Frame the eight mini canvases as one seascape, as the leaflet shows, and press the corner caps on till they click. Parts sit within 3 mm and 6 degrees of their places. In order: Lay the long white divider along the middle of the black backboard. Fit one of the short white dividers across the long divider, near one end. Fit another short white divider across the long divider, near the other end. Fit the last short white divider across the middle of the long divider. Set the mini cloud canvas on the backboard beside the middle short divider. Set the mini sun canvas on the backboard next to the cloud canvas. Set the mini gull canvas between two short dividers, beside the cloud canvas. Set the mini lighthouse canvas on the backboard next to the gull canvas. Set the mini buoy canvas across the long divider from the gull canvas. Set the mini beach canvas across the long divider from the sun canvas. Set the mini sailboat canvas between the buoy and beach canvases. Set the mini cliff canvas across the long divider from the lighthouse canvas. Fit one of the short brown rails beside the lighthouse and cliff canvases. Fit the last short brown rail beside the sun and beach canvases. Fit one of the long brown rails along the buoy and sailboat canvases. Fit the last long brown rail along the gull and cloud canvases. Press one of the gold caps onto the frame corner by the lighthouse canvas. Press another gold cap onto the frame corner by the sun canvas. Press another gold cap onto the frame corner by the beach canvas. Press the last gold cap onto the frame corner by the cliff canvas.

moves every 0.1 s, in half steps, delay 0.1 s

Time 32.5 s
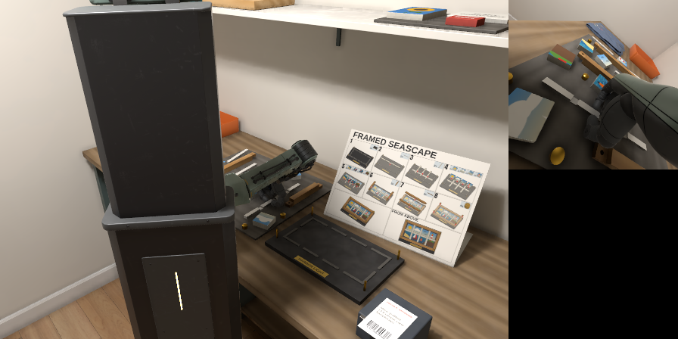C528 R507695545500600500428500570004t523539629i524572631m508552589r487549580e462644480

Rt500497500i500499500
Rt500500499i500499499m500500499r500500499
R500500500t500503498i500497498m500500496r500500496
R500492500t500505498i501496498
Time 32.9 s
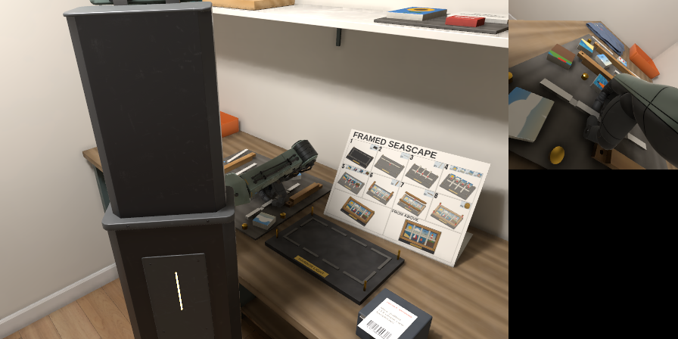C528 R507695545500600500428500570004t522538629i524570631m508552589r487549580e462644480

R500482500i501496498m500500496r500500496
R500470500t501505499i501494498m500500496r500500497
R500464500m500500496r500500497
R500476500m500500496r500500497
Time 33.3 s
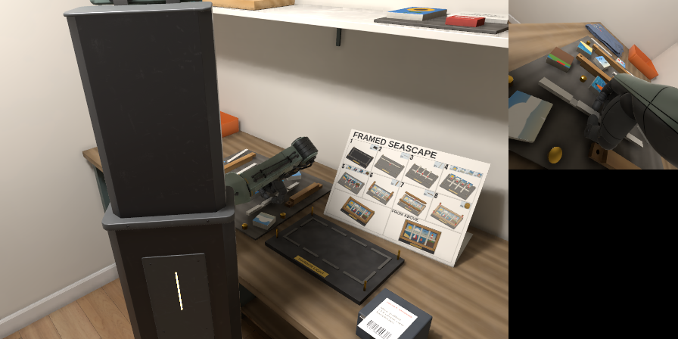C528 R507692545500600500428500570002t522540628i525568630m508552584r487549575e462644480

R500492500t500506498m500500496r500501497
Rm500500496r500501497
Ri501494497m500500497r500501497
R500498500m500501497r500501497
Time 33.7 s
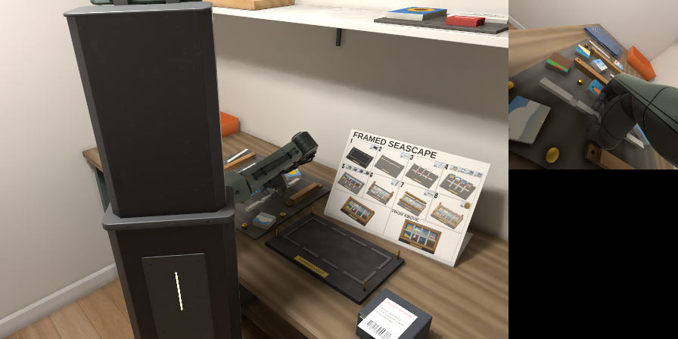C528 R507688545500600500428500570001t522540628i524568631m508553579r487550571e463644480

R499482498
R500464493499502498500
R504456475499514498500t501505498r500501499
R507456457500526500500
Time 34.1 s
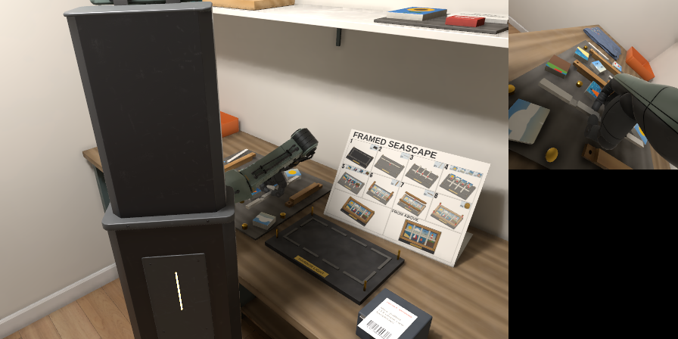C528 R508684545501600500429500570002t522540628i524568631m508554576r487551568e463644480

R510464446501532502500
R512476440500534500500
R516488440499536498500
R520494442499536498500
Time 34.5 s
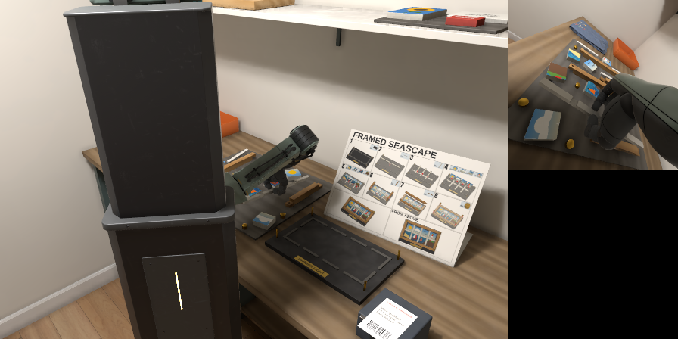C528 R510676533501600501447500585002t522540628i524568631m508554576r487551567e457645475

R521498444500536500500
R524500445500538500500
R527502446497536499500
R528502447497536499500
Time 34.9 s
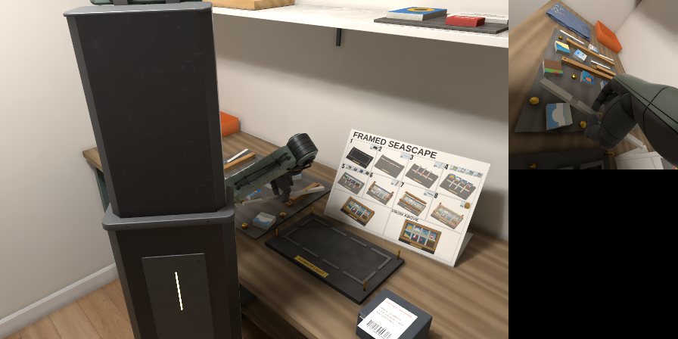C528 R515675521501600501473499596002t522540628i524568631m508554576r487551567e449645471

R530502451499536498500
R532502452498536497500
R532500452497538499500
R535500452497538499500
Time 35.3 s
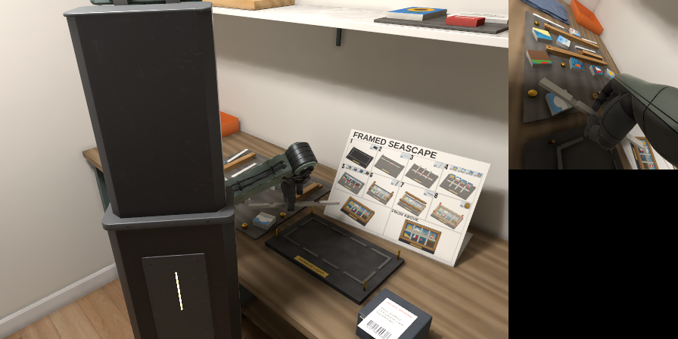C528 R521675510502600501500499600002t522540628i524568631m508554576r487551567e445645471

R538502453499536498500
R539502455499536498500
R540500457496536498500
R542500457496536498500
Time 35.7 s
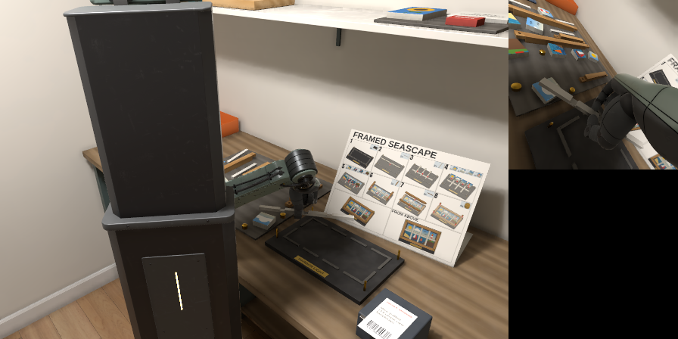C528 R529675499502600500528499596002t522540628i524568631m508554576r487551567e443645471

R543502459499536498500
R546506460499538498500
R550512462497538499500
R549520465497536499500
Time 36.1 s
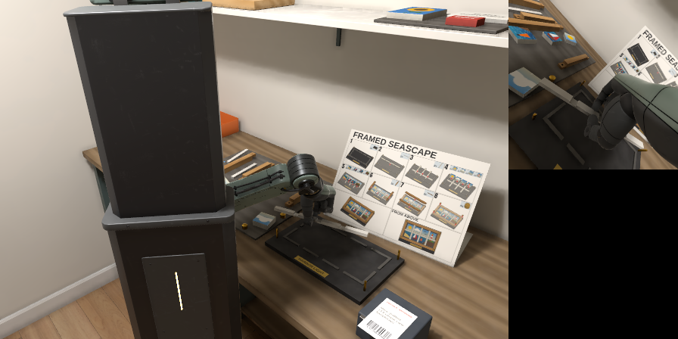C528 R539676490502600499554500584002t522540628i524568631m508554576r487551567e445645472

R547534469498532497500
R541546474498526497500
R524546486499516498500
R510542497
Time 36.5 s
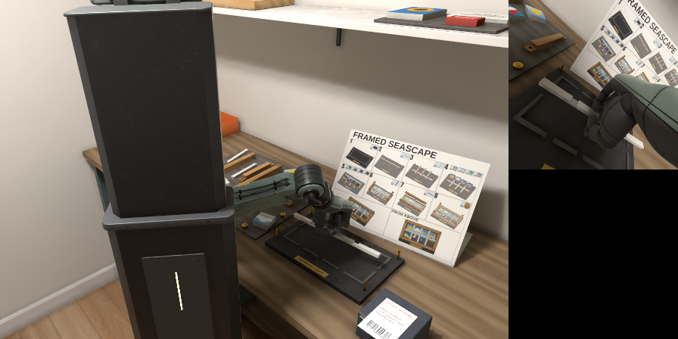C528 R549683483501600498573501569002t522540628i524568631m508554576r487551567e447645471

R500530500
R498516501
R500508500
R500504500
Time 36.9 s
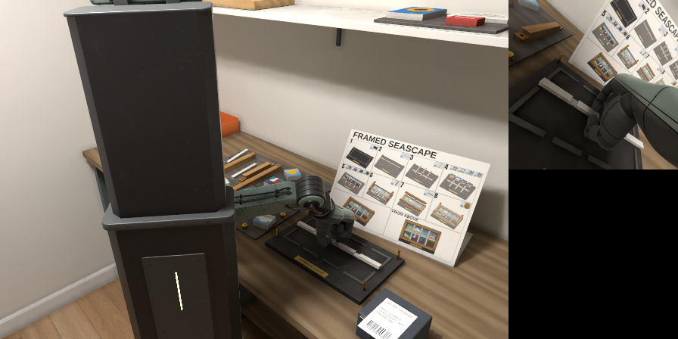C528 R550690482502600497574500567002t522540628i524568631m508554576r487551567e446645472

hold
hold
hold
R499502503495502503500
R498504504491502505500
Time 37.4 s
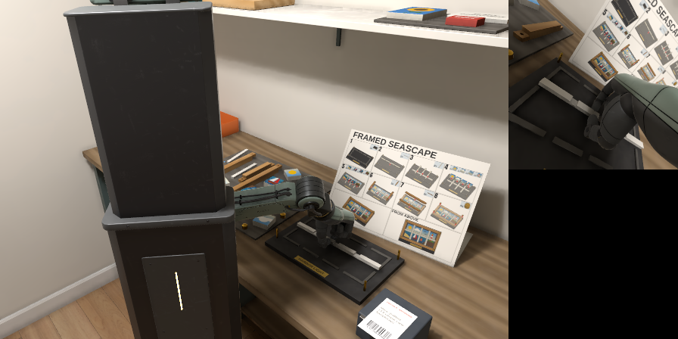C528 R550690482502600497574500567002t522540628i524568631m508554576r487551567e446645472

R498504504492502507500
R499506503492502507500
R500506500494500506500
R501506502496500505500
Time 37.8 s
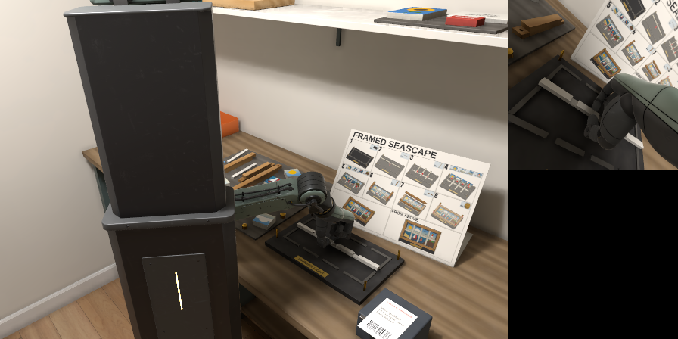C528 R550691483497600491575508565002t522540628i524568631m508554576r487551567e447645471

R501504502
R501504502
R502502503502500499500
R502502503504500495500
